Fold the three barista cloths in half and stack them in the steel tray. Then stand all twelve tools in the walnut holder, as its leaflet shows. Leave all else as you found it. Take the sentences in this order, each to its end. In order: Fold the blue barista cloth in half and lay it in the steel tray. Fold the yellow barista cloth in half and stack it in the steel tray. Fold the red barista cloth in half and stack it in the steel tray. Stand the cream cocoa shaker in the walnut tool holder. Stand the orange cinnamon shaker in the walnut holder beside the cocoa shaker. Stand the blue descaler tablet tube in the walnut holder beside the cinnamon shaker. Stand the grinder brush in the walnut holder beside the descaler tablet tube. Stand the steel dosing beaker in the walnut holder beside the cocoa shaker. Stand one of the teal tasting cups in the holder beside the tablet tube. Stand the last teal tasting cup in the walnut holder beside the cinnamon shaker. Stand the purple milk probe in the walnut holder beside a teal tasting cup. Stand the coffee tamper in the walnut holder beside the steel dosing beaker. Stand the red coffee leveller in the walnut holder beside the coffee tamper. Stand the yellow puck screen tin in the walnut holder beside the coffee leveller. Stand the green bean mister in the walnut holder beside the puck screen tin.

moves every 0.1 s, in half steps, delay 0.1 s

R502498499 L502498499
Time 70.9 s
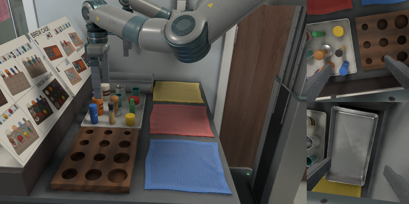C527 R467596580500600500503500600128e548555584 L455596459500600500497500400128e523535408

B500504500
B500514500
B500528500
B500541500
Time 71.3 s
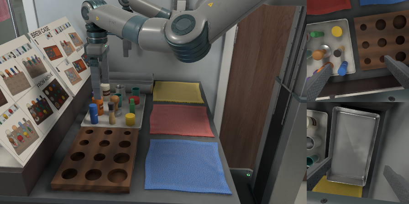C527 R467596576500600499503501600128e548555578 L455596455500600499497499400128e523535402

B500551500
B500559500
L504498498 B500563500
B500562500
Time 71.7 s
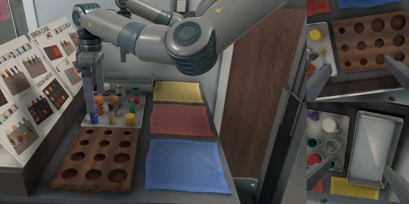C527 R466596550500600500503500600128e547555554 L454596429500600500497500400128e523535378

B500558500
B500552500
B500543500
B500531500
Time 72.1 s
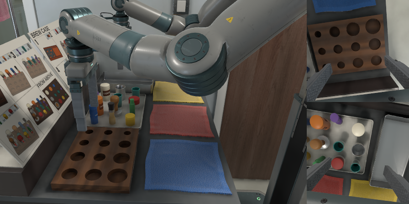C527 R465596527500600500503500600128e547555532 L454596406500600500497500400128e522535356

B500517501
hold
hold
hold
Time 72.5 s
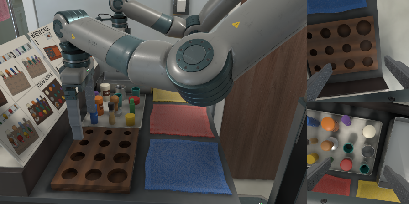C527 R465596523500600500503500600128e546555528 L453596402500600500497500400128e522535352

hold
hold
hold
hold
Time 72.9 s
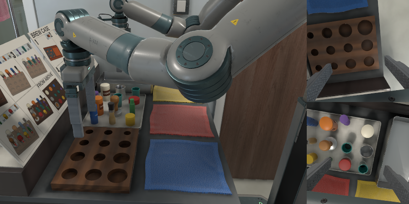C527 R465596523500600500503500600128e546555528 L453596402500600500497500400128e522535352

hold
hold
R510502490500494500500 L512500500500506500500
R519504476500488500494 L521504497500512500494
